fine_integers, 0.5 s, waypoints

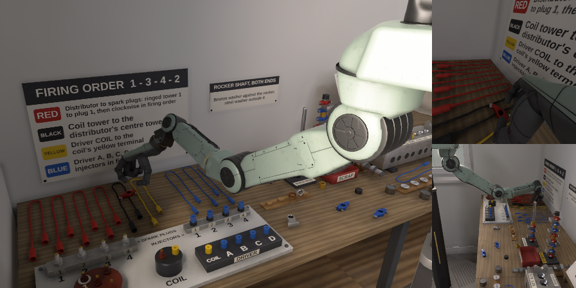R 821 -33 846, -9 33 -94, 96 28 0, 20, tips 22 29 129, 23 84 130, 8 52 89, -13 48 80. Base. Camera -68 649 1501, 55 -72 -41, -79 -61 2
82128,-3267,84648,-17069,-22789,-3036,2045,2220,2863,12869,2289,8403,13039,774,5234,8925,-1322,4818,7959,0,0,0

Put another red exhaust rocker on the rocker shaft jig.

83680,-3329,84539,-17231,-22670,-3050,2008,2235,2770,12858,2261,8414,13024,776,5255,8904,-1323,4818,7882,-22,0,-8
